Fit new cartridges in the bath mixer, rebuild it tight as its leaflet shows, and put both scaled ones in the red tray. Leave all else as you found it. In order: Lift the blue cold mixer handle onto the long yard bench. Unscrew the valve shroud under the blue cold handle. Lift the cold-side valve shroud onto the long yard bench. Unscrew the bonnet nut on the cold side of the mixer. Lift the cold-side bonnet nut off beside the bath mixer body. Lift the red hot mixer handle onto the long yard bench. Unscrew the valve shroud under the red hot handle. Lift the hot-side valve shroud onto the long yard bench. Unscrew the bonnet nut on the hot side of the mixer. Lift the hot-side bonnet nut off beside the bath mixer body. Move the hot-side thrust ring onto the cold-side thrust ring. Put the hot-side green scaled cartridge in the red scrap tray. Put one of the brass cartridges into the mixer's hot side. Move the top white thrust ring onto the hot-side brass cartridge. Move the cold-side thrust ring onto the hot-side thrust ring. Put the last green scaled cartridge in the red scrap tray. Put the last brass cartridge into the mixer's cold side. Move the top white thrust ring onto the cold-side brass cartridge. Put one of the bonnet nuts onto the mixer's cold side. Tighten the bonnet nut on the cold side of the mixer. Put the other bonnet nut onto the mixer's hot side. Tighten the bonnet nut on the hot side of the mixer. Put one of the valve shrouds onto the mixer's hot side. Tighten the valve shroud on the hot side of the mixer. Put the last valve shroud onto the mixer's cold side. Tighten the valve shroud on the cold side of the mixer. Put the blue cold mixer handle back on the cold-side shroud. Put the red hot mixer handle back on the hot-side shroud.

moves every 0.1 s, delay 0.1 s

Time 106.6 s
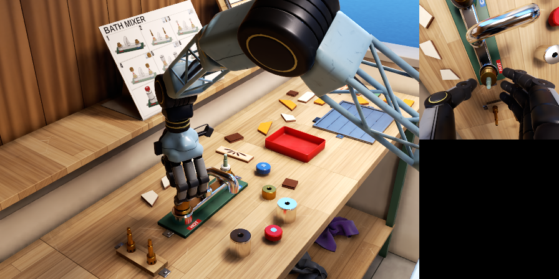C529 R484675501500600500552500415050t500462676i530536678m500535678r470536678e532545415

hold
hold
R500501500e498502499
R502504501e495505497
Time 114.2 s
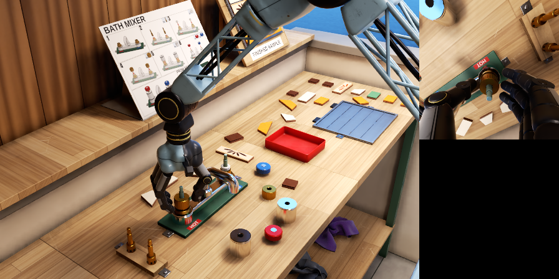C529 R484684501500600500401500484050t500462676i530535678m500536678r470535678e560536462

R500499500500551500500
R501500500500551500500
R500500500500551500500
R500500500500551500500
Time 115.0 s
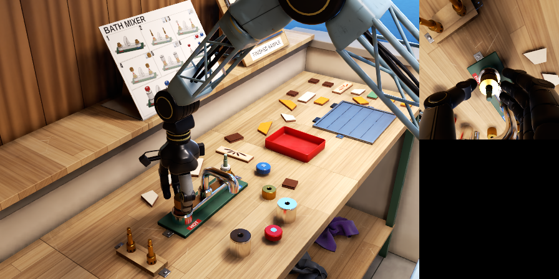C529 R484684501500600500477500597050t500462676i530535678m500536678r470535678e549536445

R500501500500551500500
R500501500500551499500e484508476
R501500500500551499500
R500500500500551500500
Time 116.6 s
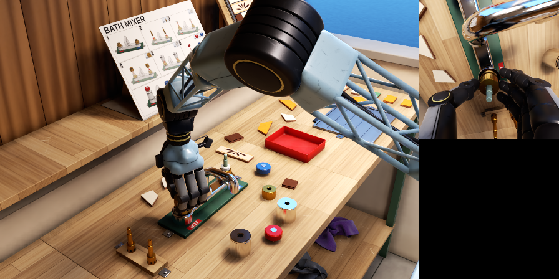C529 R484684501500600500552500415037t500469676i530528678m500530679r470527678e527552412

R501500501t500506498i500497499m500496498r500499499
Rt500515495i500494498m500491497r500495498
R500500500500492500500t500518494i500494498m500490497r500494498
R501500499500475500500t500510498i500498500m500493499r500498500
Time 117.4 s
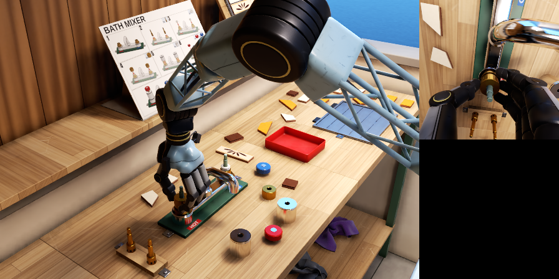C529 R484684501500600500590500456036t500471675i530521677m500530678r470521676e530549417

R501499499500450500500t500516495
R501499500500450500500i500498499m500487497r500498499
R502499500500450501500t500515496i500499500r500499500
R502499500500449501500t500513496
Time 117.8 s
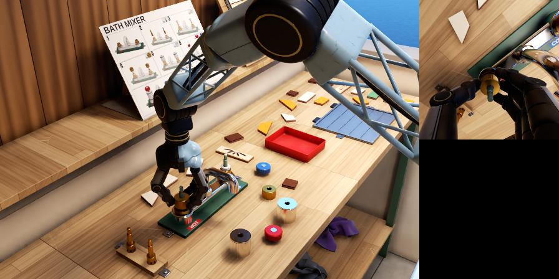C529 R484684501500600500594500534035t500472675i530519676m500530678r470519675e537542427

R502499501500449501500m500487497
R501499501500449500500t500512496i500501500m500488497r500501500e512492518
R501499501500448500500t500511497r500501501
R501499501500448500500r500502501
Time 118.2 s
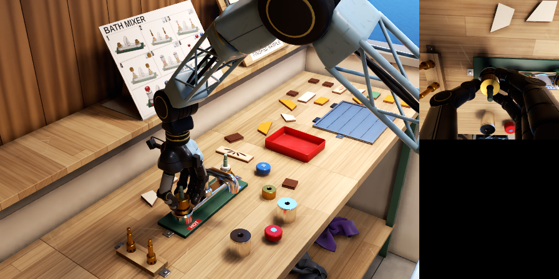C529 R484684500501600500555500584035t500472675i530519676m500530678r470519676e541539433

R501499502500448501500t500510497i500501501
R501499502500448501500m500489497
R500499502500447500500
R500499502500447500500m500489498
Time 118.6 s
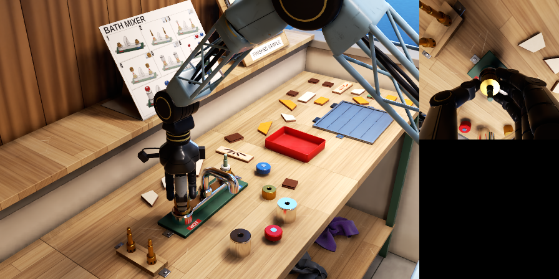C529 R484684500500600500484500599036t500471676i530520677m500530678r470520676e546537441

R500499502500448500500t500510497
R499499502500448501500
R499499502500448500500t500509497
R499499501500448500500
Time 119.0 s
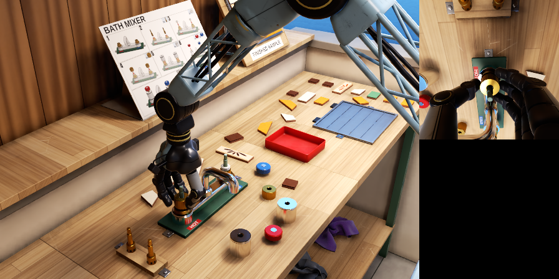C529 R484684501500600500421500561036t500471676i530520677m500530679r470520676e552535449

R499499501500448500500
R499499501499447500500
R499499501499447500500
R499499500500448500500
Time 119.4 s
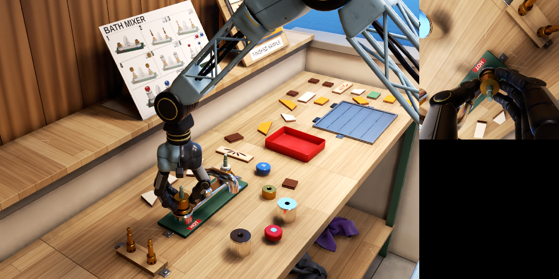C529 R485684501501600500400501491036t500471676i530520677m500530679r470520676e558535458

R499499500500448501500
R499499500500448500500
R499499500500448500500
R499499500500448500500
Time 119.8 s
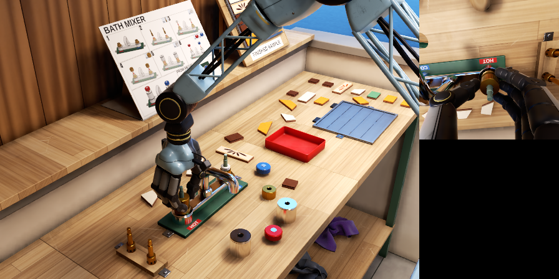C529 R484684501500600500441500419036t500471676i530520677m500530679r470520676e565537469

R499499499500449500500
R500499499500449500500
R500499499500449500500
R500499499500450500500
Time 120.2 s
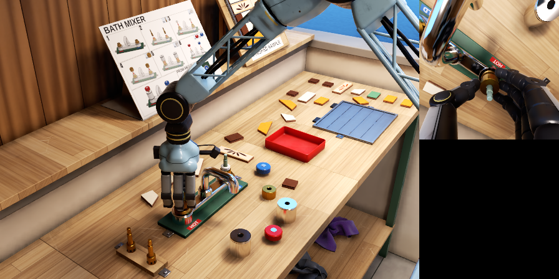C529 R484684501500600500502500400036t500470676i530520677m500530679r470520676e569539476

R500499499500451500500
R500499499500451500500
R500499500500450500500
R501499500500450500500t500505499m500495499
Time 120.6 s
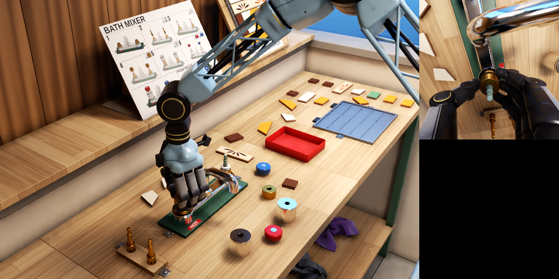C529 R484684501500600500567500426036t500470676i530520677m500530679r470520676e574543484

R501499500500451501500t500499500m500499500
R501499500500456501500i500501500m500501500r500501500
R501499499500473500500t500499500
R500500499500490500500t500499500i500502500m500502500r500502500
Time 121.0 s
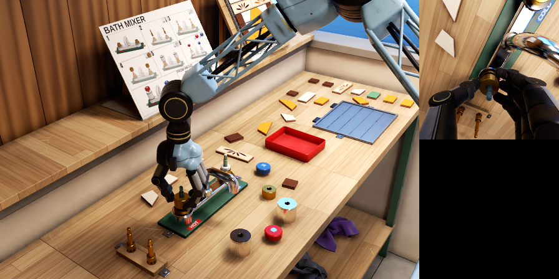C529 R484683501500600500599500483038t500469676i530521677m500530679r470521677e579548492

Rt500499500i500503500m500502500r500503500
Rt500495499i500507500m500505499r500507500
Rt500493500i500512501m500506499r500511501
Ri500511501m500503499r500510501
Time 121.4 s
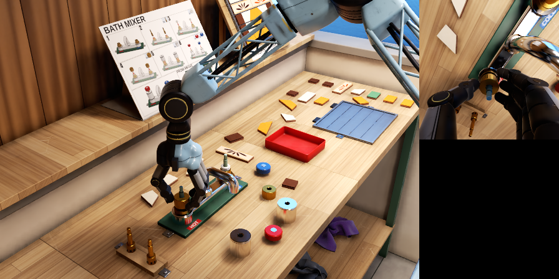C529 R484684501500600500599500486044t500466676i530526677m500534678r470526677e580549493

Rt500497500m500501500r500507501
R500500500500512500500r500504501
R500500500500532500500
R500500500500545500500i500501500
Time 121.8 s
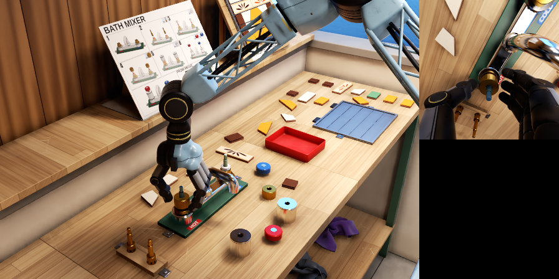C529 R484684501500600500597500474051t500462676i530534678m500536678r470534678e579549492

R500499500500549500500
R500500500500549500500
R500499500500549500500
R500500499500549500500
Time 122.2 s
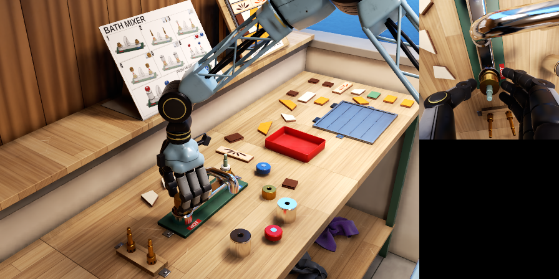C529 R484684501500600500557500418051t500462676i530535678m500536678r470535678e575543485

R500499500500550500500
R500500500500550500500
R500499500500551500500
R500499500500551499500
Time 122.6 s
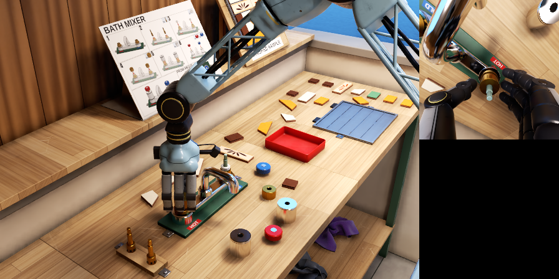C529 R484684501499600500488500401051t500462676i530535678m500536678r470535678e570539476

R500500500500551500500
R500500500500551500500
R500500500500551500500
R500500500500551500500
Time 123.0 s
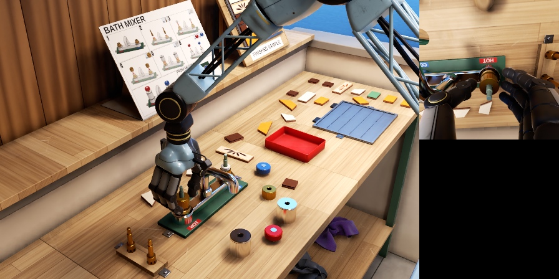C529 R484683501500600500423500436051t500462676i530535678m500536678r470535678e564536467

R500500500500551500500
R501499500500551500500
R500499500500551500500
R500500499500551500500
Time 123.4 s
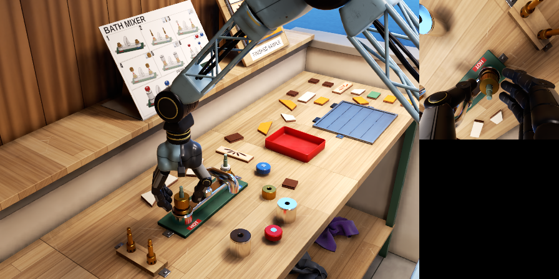C529 R484683501500600500400500505051t500462676i530535678m500536678r470535678e558535459

R500500499500551500500
R500500500500551500500
R500500500500551500500
R500500500500551500500
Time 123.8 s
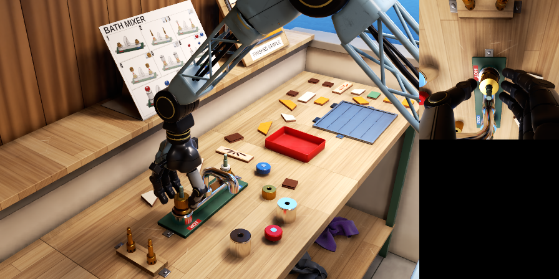C529 R484684501500600500437500578051t500462676i530535678m500536678r470535678e551535449

R500500500500551500500
R500500500500551500500
R500501500500551500500
R500501499500551500500
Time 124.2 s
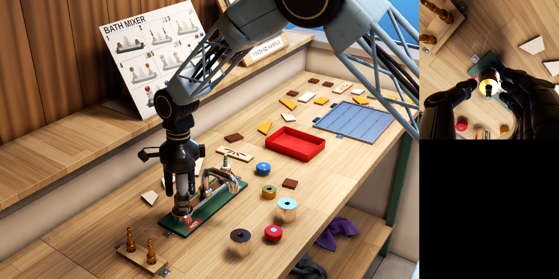C529 R484684501500600500506500600051t500462676i530535678m500536678r470535678e546537440

R500500500500551500500
R500500500500551500500
R500500500500551500500
R501500500500550500500e484509477
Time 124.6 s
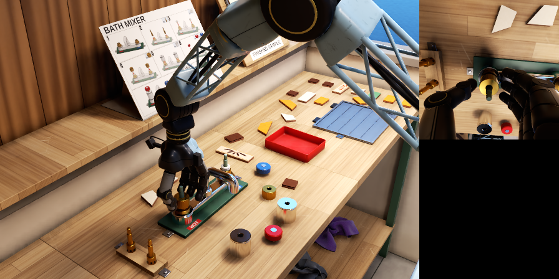C529 R484684501500600500566500575051t500462676i530535678m500536678r470535678e542539434

R500500500500549500500
R500500500500549500500
R500501500500549499500
R500500500500549499500
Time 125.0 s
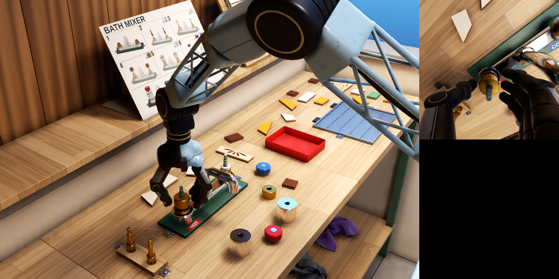C529 R484684501500600500599500513051t500462676i530535678m500536678r470535678e536542425

R500500499500549500500
R500500500500549500500t500501500i500499500m500498500r500498500
R501501500500548500500t500505500i500495500m500494500r500495500
R500501500500547500500t500508500i500492500m500491500r500495500
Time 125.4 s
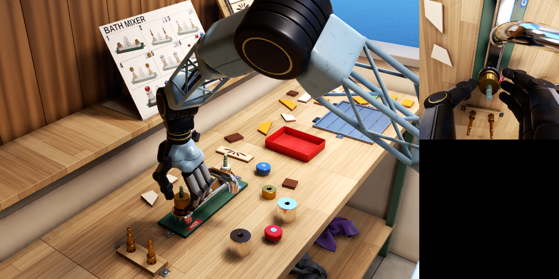C529 R484683501500600500583500445049t500462676i530535678m500535678r470534678e530547418

R500500500500538500500t500510500i500495500m500495500r500495500
R500500501500521500500t500505500i500496500m500495500r500495500
Rt500499500i500496500m500499500r500495500
R501500500t500506498i500497499m500495498r500497499
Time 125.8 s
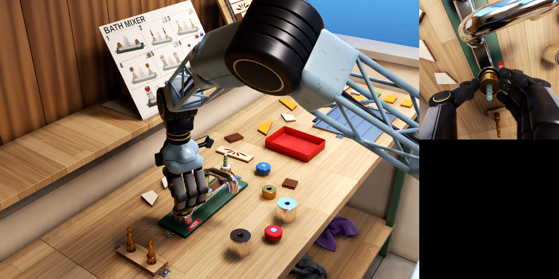C529 R484684501499600500551500414038t500469676i530528678m500530679r470528678e527552413

Rt500515495i500494498m500490497r500495498
Rt500522492i500492497m500487496r500492497
R501500500500498499500t500521493
R501499499500482499500i500495499m500485496r500495498
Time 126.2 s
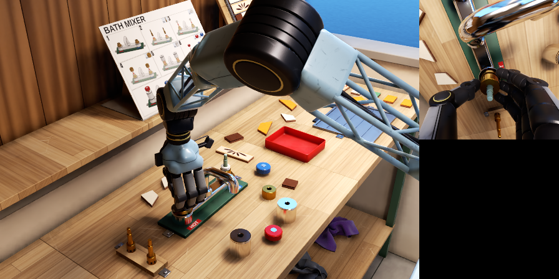C529 R484684501500600500552500415035t500472675i530520675m500530678r470520675e527552413

R502499499500464500500t500518494r500498500
R502499499500454501500t500516495i500500501m500486497e511487514
R502499499500451500500t500515496r500501501
R502499499500450500500t500514496i500502501
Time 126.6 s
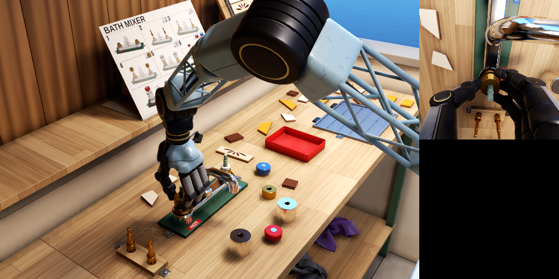C529 R484684501500600500587500450035t500472675i530518675m500530678r470518675e529549417

R502499500500450500500t500513496m500487497r500502500
R502499500500450501500t500512496i500502500m500488497
R501499500500450501500t500511497r500502501
R502499501500449500500t500510497i500502500r500502501
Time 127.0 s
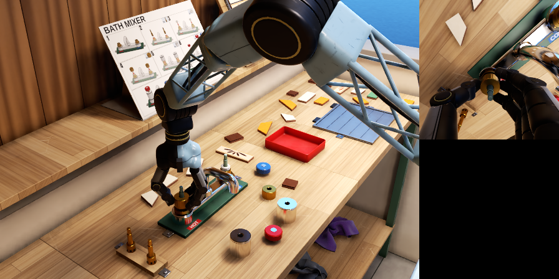C529 R484684501500600500598500519035t500472675i530520676m500530678r470520676e534544424

R501499501500449500500
R501499501500449501500
R501499502500449501500
R500499502500448501500
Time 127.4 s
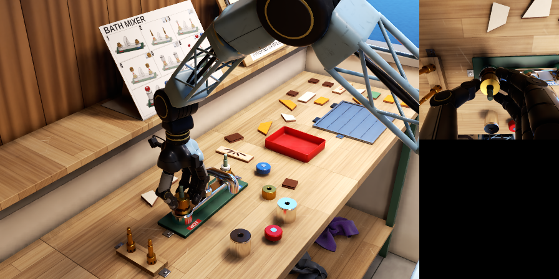C529 R484684500500600500561500579036t500471676i530521676m500530678r470521676e540540432

R500499502500448500500
R500499502500448500500
R499499502500448501500t500512496i500499500
R499498502500448501500
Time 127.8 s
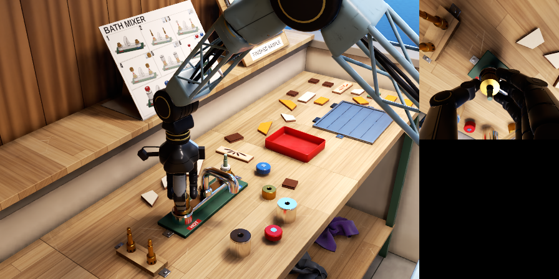C529 R484684500501600500491500600036t500471676i530521676m500530678r470521676e546537440

R499498502500448501500
R498499502500447500500
R498498502500447500500
R498498501500448501500
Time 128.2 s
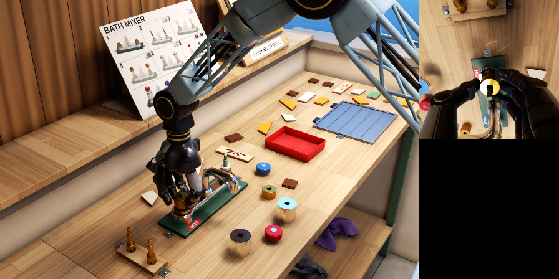C529 R485684501501600500425501567035t500471676i530521676m500530678r470521676e552535449

R498498501500448501500
R498498501500448501500
R497498501500448500500
R497498500500448500500
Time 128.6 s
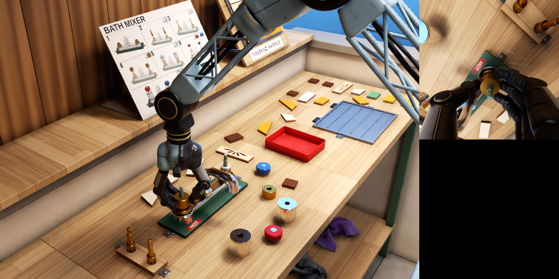C529 R485684501500600500400500499036t500471676i530521676m500530678r470521676e557535457

R498498500500448500500
R498498500500448501500
R498498500500448501500
R498498499500448500500
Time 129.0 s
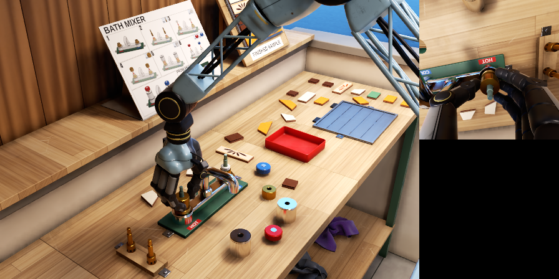C529 R484684501500600500427500431036t500471676i530521676m500530678r470521676e563536466

R498498499500447500500
R498499499500447500500t500512497m500487497r500499500
R499499499500448500500
R499499499500450500500
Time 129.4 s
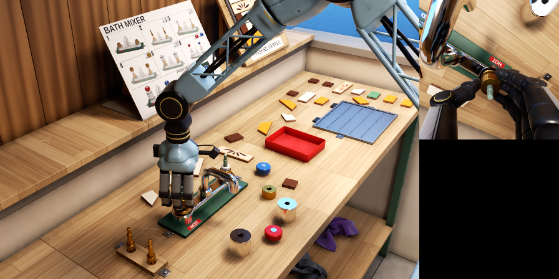C529 R484683501500600500494500400035t500472675i530521676m500531679r470521676e568539475

R499499499500450500500
R500499500500450500500t500510497
R500499500500451500500t500509497r500501500
R500499500500451500500t500508498i500501501m500487497
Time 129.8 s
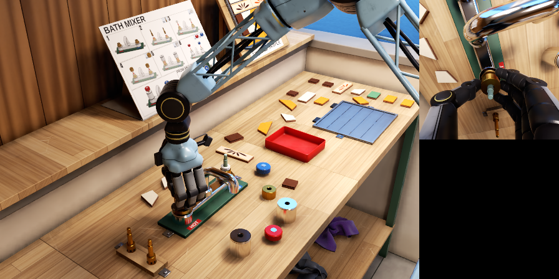C529 R484683501500600500562500422035t500472675i530521676m500531679r470520676e573543483

R500500500500451500500
R500500500500451500500t500507498
R501497500500465500500
R501494501499484500500r500501500
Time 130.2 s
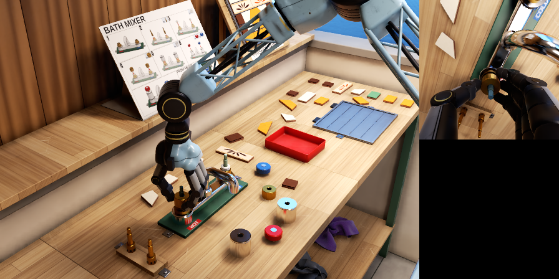C529 R484683501500600500598500480036t500472676i530522677m500531679r470521676e578548491

R500488500t500507498m500488497
R500481500e509495501
R500476500e511493501
R501475500e511494501
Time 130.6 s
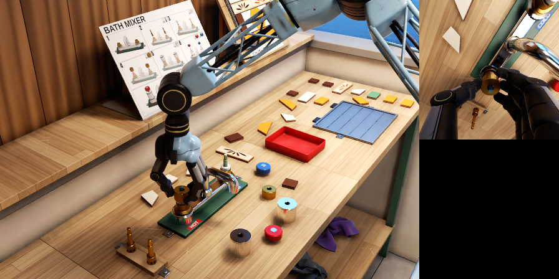C529 R484677501500600500599500487036t500472676i530522677m500531679r470522677e581547492

R500476500e510494500
R500477500e510495500
R500483500500500500500e506496500
R500492500e503498500
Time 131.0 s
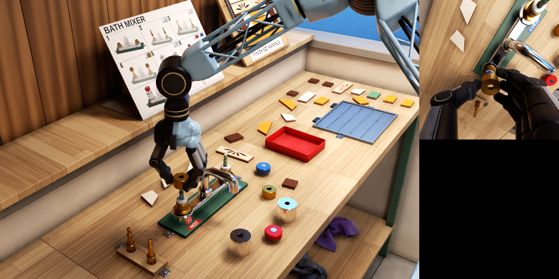C529 R484667501500600500599500486036t500472676i530522677m500531679r470522677e586545492

hold
hold
R503497494500518500500
R505495488500536500500
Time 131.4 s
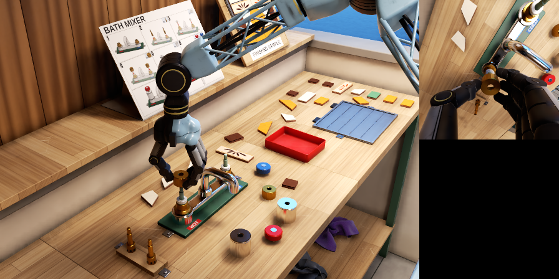C529 R484666501500600500599500484036t500472676i530522677m500531679r470522677e587544492

R507497483500544500500
R507503483500544500500
R508508484500544500500
R507509483500545500500
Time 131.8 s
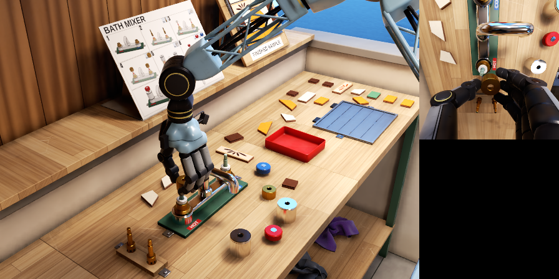C529 R486667494500600500571500429036t500472676i530522677m500531679r470522677e584536483

R507509482500546500500
R508511483500546500500
R508511484500545500500
R507511484499545500500
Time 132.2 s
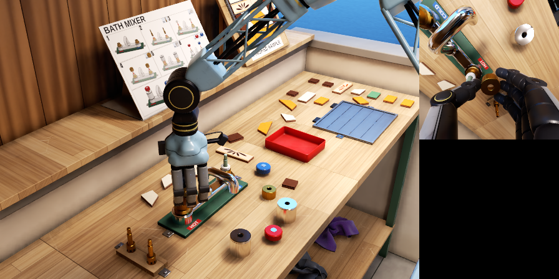C529 R490671487500600500512500401036t500472676i530522677m500531679r470522677e580530473

R507512484499546500500
R507513485500546500500
R507513484500546500500
R506514484500547500500
